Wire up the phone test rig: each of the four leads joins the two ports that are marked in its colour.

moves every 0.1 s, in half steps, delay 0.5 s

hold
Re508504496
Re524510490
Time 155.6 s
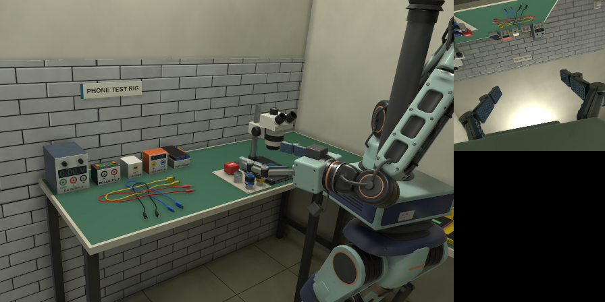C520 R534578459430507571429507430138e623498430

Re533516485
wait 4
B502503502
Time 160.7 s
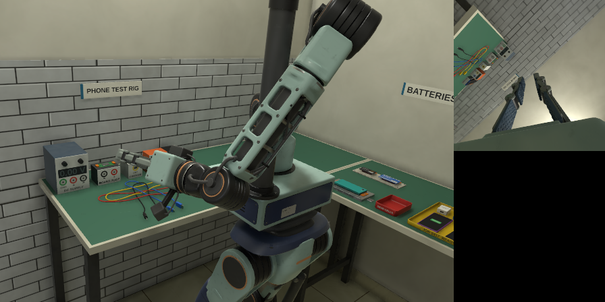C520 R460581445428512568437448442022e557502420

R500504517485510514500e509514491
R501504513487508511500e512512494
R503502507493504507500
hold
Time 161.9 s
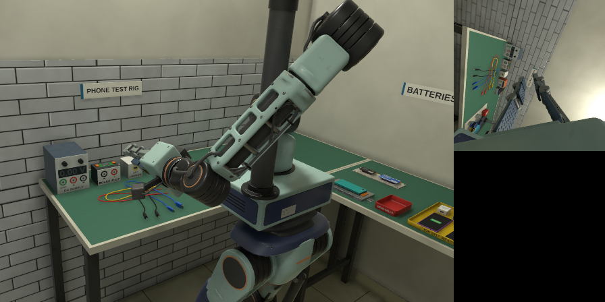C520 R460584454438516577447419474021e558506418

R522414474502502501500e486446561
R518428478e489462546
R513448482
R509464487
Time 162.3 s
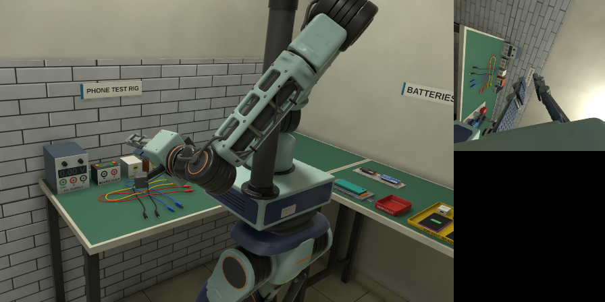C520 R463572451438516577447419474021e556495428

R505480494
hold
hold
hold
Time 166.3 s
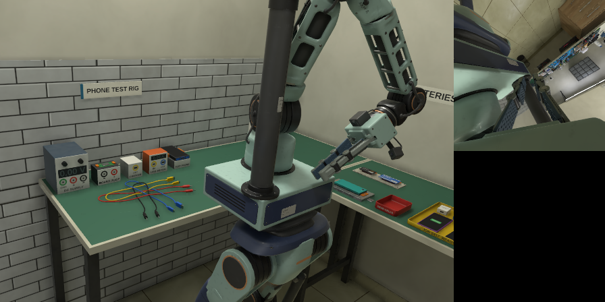C520 R570581451431558456533470410022e562477458

R510492524502482497500e497496508
R508492520501484498500e495496506
R506494516500486497500e498498506
R504496515500490497500
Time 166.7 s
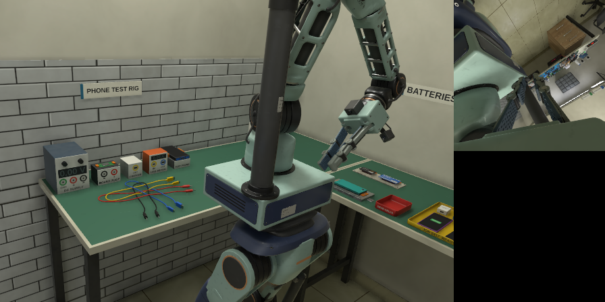C520 R574578459445561442550469419021e561476461

R503496510501492498500
R501498506
R500500503500498500500
hold
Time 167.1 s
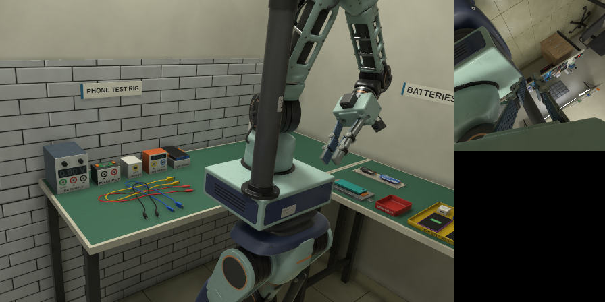C520 R576576464455562436560467427022e560475463

hold
hold
hold
R498498499
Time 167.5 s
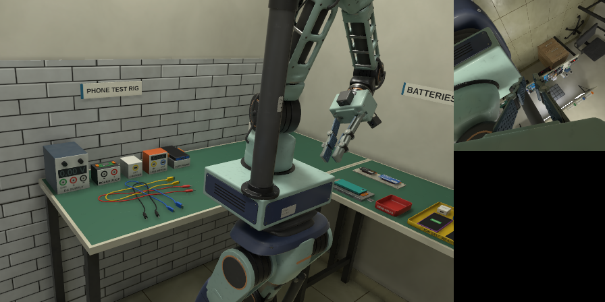C520 R576576465459563434562467429021e559475464

R498496496497500500500
R496494495496500502500
R496490495493500503500e494494515
R495486494493500503500e489492522
R493484493493500503500e488492523
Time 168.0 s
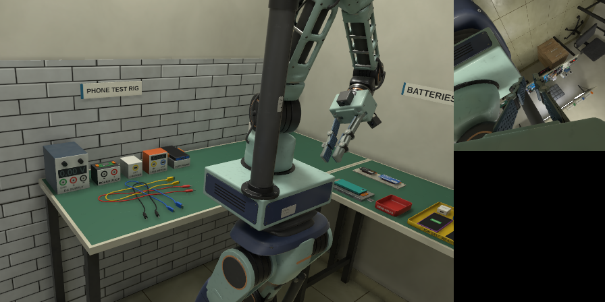C520 R577576465459563434563467429021e559475464

R491482489490500503500e488492526
R489480487488502503500e489492532
R488474489486502505500e488490538
R485472489485500507500e487490542
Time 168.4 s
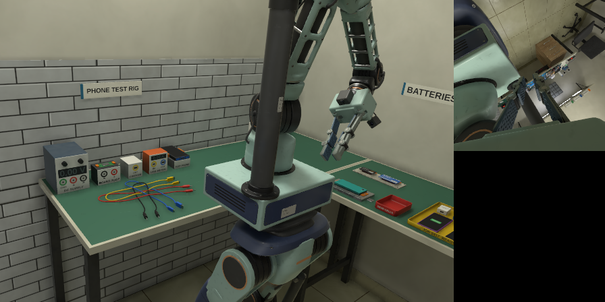C520 R576574464458559431563465431021e558474467

R484470491485500507500e484492545
R483466490483502507500e483494552
R481462492481504509500e483494557
R480462493480504510500e483496562
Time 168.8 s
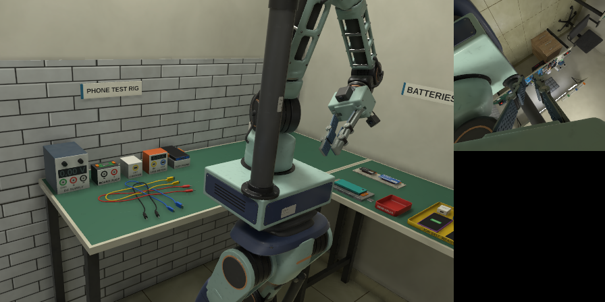C520 R573569462455552427563461433021e555472473

R476458495479506509500e482498566
R475454497477506511500e481500570
R474452501476508512500e482504576
R472454505476510512500e484508580
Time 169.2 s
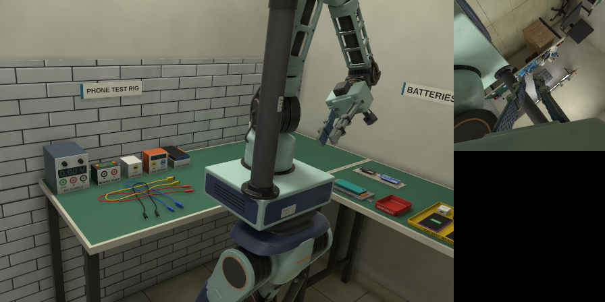C520 R570562460452540422565456438021e552470484

R469452509473512510500e485512583
R463452510470518503500e486516584
R454456509464532489500e492520580
R445466505457544471500
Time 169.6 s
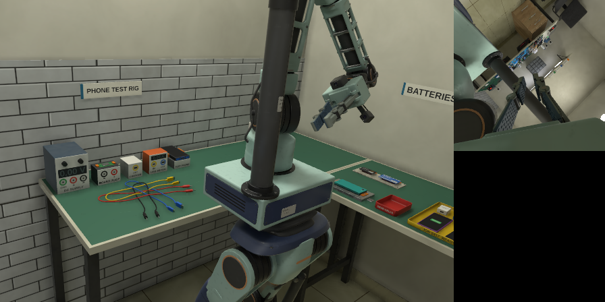C520 R565552459445522419566452442021e548470498

R443480501452548458500e503518551
R443490501449550451500e504516540
R445494505446550451500e504514532
R444496509441552452500e503514530
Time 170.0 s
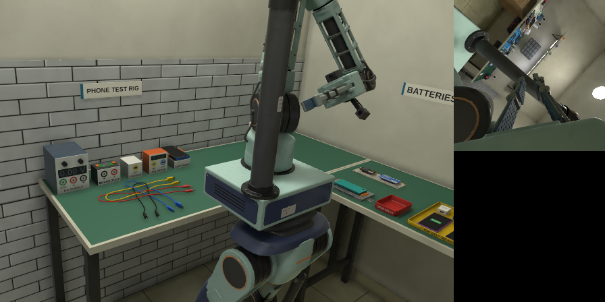C520 R556542461432504426557439444021e546473515

R445498515438554456500e502516531
R445502522436556459500e503518534
R447504526432560461500e503518534
R449506530430562464500e502518531
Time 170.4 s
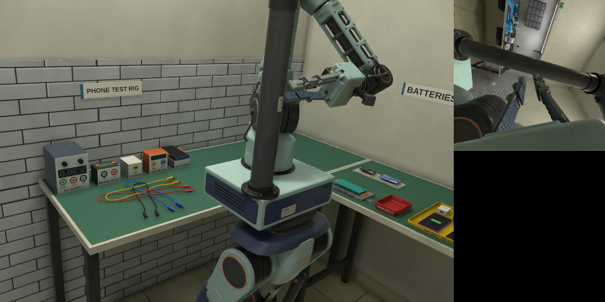C520 R544539462411509455510408462021e546477525

R452510532429564469500e501520533
R457516536431568472500e503522534
R462518539431572472500e503524534
R466520540433574476500e501524536
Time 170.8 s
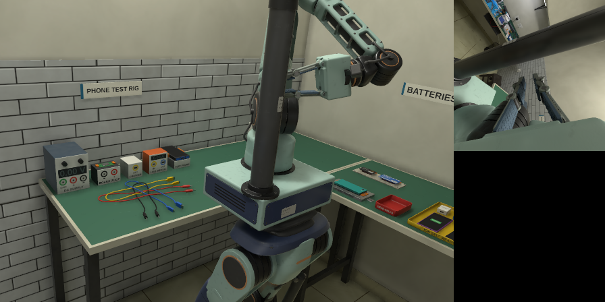C520 R532539466404526489473405514021e546480532

R470524542432580478500e503526537
R476528540437580482500e503528537
R484530540440584481500e503532537
R488532538445584480500e503532537
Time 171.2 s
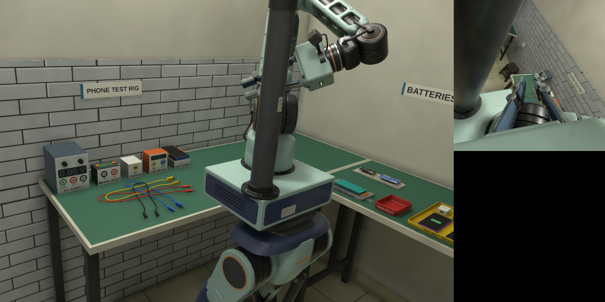C520 R522543474415550517477436573021e547485539

R491534533454584479500e508528530
R496538522468572472500e513514512
R500538510481554464500e520496492
R500538500487538456500e524478473
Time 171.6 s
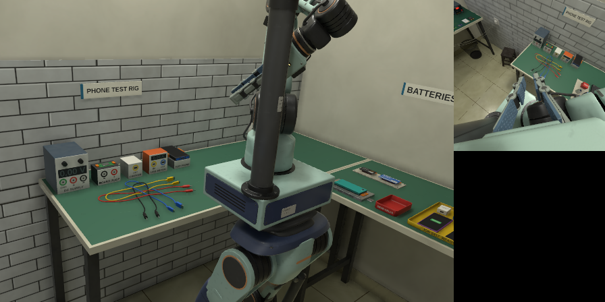C520 R517549483442575532525479594021e547491548

R497536498487530453500e525468462
R494534498484528457500e523468458
R490532500481528462500e520472458
R485532504479532468500e518474458
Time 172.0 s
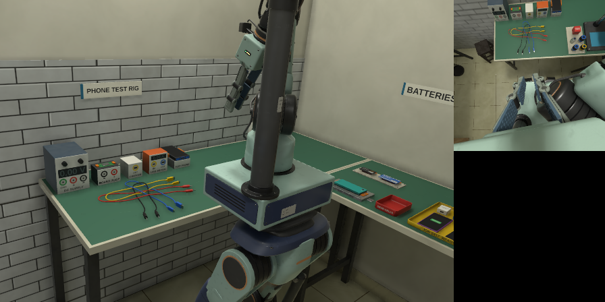C520 R516557488480592533570490571021e550495551

R480532510477536474500e516476460
R479530515477536481500e515478462
R479530522476538485500e514480463
R476530530478540489500e510482463
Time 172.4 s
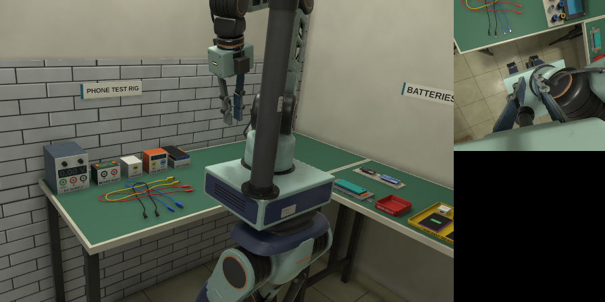C520 R515564487520596521578471556021e555487541

R479524539483542490500e508482459
R489514549487552488500e506478450
R501496553493560485500e504476444
R510480551498562479500e497474436
